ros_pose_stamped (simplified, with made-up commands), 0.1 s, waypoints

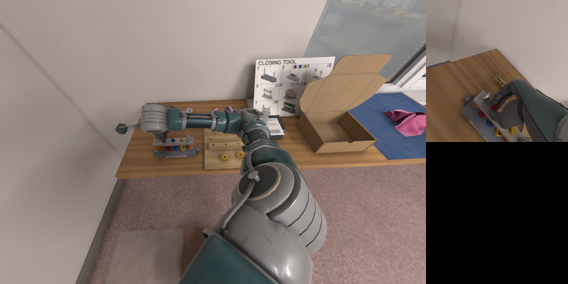R 506 -280 103, 1 1 -100, 81 -58 1, 7, tips 16 35 124, 24 56 125, 6 58 125, -10 42 56, -22 41 51. Base. Head -54 50. Camera 86 -88 569, 39 -50 -77, -80 -59 -2
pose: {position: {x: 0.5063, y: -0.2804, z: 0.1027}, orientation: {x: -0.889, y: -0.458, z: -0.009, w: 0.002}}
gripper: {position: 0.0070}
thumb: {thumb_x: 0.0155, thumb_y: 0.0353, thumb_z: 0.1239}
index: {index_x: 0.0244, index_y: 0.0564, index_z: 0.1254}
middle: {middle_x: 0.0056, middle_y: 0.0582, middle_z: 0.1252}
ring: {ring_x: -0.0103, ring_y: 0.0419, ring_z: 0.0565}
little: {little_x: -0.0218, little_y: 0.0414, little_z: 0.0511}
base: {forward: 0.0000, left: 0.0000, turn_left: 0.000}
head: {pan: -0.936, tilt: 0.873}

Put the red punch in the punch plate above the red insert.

pose: {position: {x: 0.5068, y: -0.2809, z: 0.0965}, orientation: {x: -0.889, y: -0.459, z: -0.010, w: 0.001}}
gripper: {position: 0.0000}
thumb: {thumb_x: 0.0164, thumb_y: 0.0474, thumb_z: 0.1201}
index: {index_x: 0.0227, index_y: 0.0513, index_z: 0.1237}
middle: {middle_x: 0.0062, middle_y: 0.0526, middle_z: 0.1225}
ring: {ring_x: -0.0096, ring_y: 0.0412, ring_z: 0.0572}
little: {little_x: -0.0211, little_y: 0.0404, little_z: 0.0518}
base: {forward: 0.0001, left: -0.0001, turn_left: 0.000}
head: {pan: -0.924, tilt: 0.872}
